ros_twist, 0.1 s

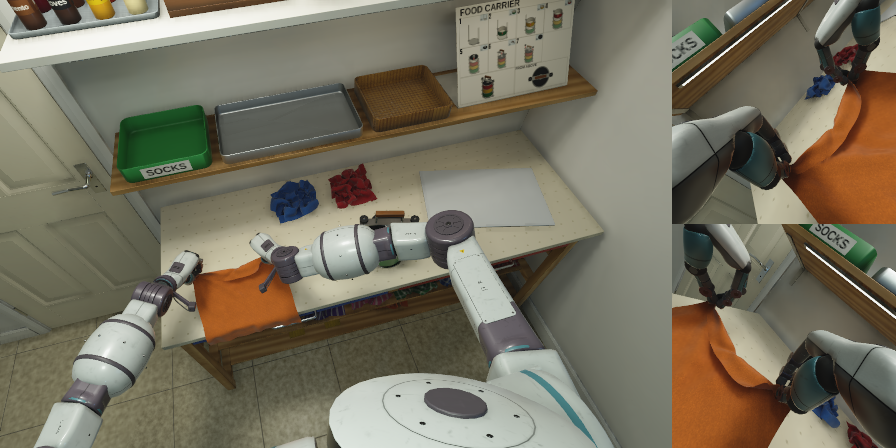R 783 182 907, 33 0 -94, 86 42 30, 0, tips 23 51 151, 30 70 154, 6 68 153. L 783 421 907, 33 0 -94, -85 44 -30, 0, tips 21 -53 151, 29 -68 154, 6 -68 152. Base. Camera 58 113 2036, 56 -14 -81, -27 -96 -2

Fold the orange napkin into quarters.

right_twist: {linear: {x: 0.000, y: 0.000, z: 0.000}, angular: {x: 0.00, y: 0.00, z: 0.00}}
right_gripper: {position: 0.000}
right_thumb: {thumb_x: 0.000, thumb_y: 0.000, thumb_z: 0.000}
right_index: {index_x: 0.000, index_y: 0.000, index_z: 0.000}
right_middle: {middle_x: 0.000, middle_y: 0.000, middle_z: 0.000}
left_twist: {linear: {x: 0.000, y: 0.000, z: 0.000}, angular: {x: 0.00, y: 0.00, z: 0.00}}
left_gripper: {position: 0.000}
left_thumb: {thumb_x: 0.000, thumb_y: 0.000, thumb_z: 0.000}
left_index: {index_x: 0.000, index_y: 0.000, index_z: 0.000}
left_middle: {middle_x: 0.000, middle_y: 0.000, middle_z: 0.000}
cmd_vel: {linear: {x: 0.000, y: 0.000}, angular: {z: 0.00}}
